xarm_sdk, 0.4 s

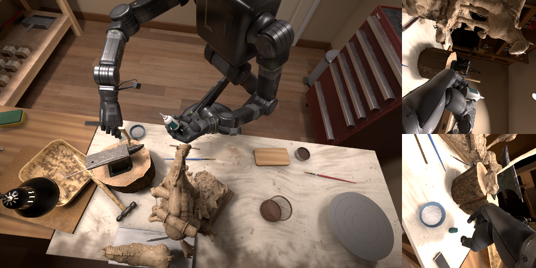R 609 18 71, 31 -10 -94, 31 95 0, 22, tips 15 21 124, 15 72 125, 6 43 74, -10 40 67, -21 39 59. L 452 215 237, 49 -60 63, -86 -24 44, 13, tips 15 -28 124, 16 -66 125, 6 -45 63, -10 -43 56, -22 -42 51. Camera 613 511 785, -34 -33 -88, -77 63 6
right.set_servo_cartesian([608.6, 17.7, 71.3, -180.0, 19.3, 162.1])
right.set_gripper_position(191)
right.move_thumb(14.7, 21.1, 124.1)
right.move_index(15.5, 71.8, 125.0)
right.move_middle(6.0, 43.3, 74.0)
right.move_ring(-9.8, 40.0, 66.5)
right.move_little(-21.4, 38.8, 59.4)
left.set_servo_cartesian([452.0, 215.0, 237.5, 35.1, -39.3, 81.5])
left.set_gripper_position(111)
left.move_thumb(15.1, -27.8, 124.1)
left.move_index(15.6, -65.9, 125.0)
left.move_middle(6.4, -44.7, 62.8)
left.move_ring(-10.0, -43.4, 55.6)
left.move_little(-21.7, -41.8, 51.0)

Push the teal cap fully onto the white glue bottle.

right.set_servo_cartesian([608.1, 17.8, 66.1, -180.0, 19.3, 162.1])
right.move_thumb(14.9, 21.0, 124.0)
right.move_index(15.4, 72.0, 125.0)
right.move_middle(6.0, 43.4, 74.0)
right.move_ring(-9.8, 40.0, 66.7)
right.move_little(-21.3, 38.8, 59.4)
left.set_servo_cartesian([451.9, 215.1, 237.6, 35.0, -39.2, 81.5])
left.set_gripper_position(0)
left.move_thumb(17.1, -44.8, 119.0)
left.move_index(18.0, -50.4, 120.7)
left.move_middle(6.3, -44.8, 62.8)
left.move_ring(-10.1, -43.7, 55.4)
left.move_little(-21.0, -40.9, 51.8)
